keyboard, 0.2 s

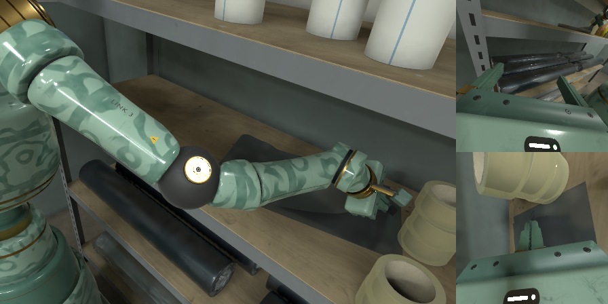R 396 428 513, 73 62 28, -28 66 -70, 2. L -641 572 869, 96 11 27, 27 4 -96, 110. Camera 1397, 6 54 84, 99 -11 0

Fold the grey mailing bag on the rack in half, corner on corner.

R> d3 f8 s8 x2
